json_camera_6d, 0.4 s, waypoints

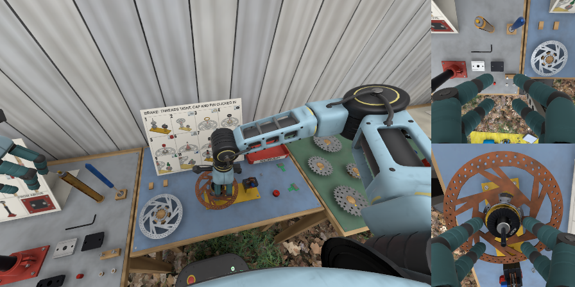R 22 149 550, 0 65 76, -7 -76 65, 48, tips 19 -32 131, 19 32 131, -19 31 131, -19 -32 131. L -410 77 329, 0 66 75, 98 -16 14, 24, tips 19 20 131, 19 -20 131, -19 -20 131, -19 20 131. Base. Camera 1398, 0 -66 -76
{"right": {"position": [0.022, 0.149, 0.550], "rotation": [-0.998, 0.052, -0.046, -0.070, -0.756, 0.651], "gripper": 0.048, "thumb": [0.019, -0.032, 0.131], "index": [0.019, 0.032, 0.131], "middle": [-0.019, 0.031, 0.131], "ring": [-0.019, -0.032, 0.131]}, "left": {"position": [-0.410, 0.077, 0.329], "rotation": [-0.210, -0.738, 0.642, 0.978, -0.157, 0.139], "gripper": 0.024, "thumb": [0.019, 0.020, 0.131], "index": [0.019, -0.020, 0.131], "middle": [-0.019, -0.020, 0.131], "ring": [-0.019, 0.020, 0.131]}, "base": [0.000, 0.000, 0.000]}

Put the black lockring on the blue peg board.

{"right": {"position": [0.014, 0.162, 0.540], "rotation": [-0.556, -0.627, 0.546, 0.831, -0.421, 0.363], "gripper": 0.048, "thumb": [0.019, -0.032, 0.131], "index": [0.019, 0.032, 0.132], "middle": [-0.019, 0.031, 0.131], "ring": [-0.019, -0.031, 0.131]}, "left": {"position": [-0.410, 0.077, 0.329], "rotation": [-0.210, -0.738, 0.642, 0.978, -0.158, 0.139], "gripper": 0.024, "thumb": [0.019, 0.020, 0.131], "index": [0.019, -0.020, 0.132], "middle": [-0.019, -0.020, 0.132], "ring": [-0.019, 0.020, 0.131]}, "base": [0.000, 0.000, 0.000]}
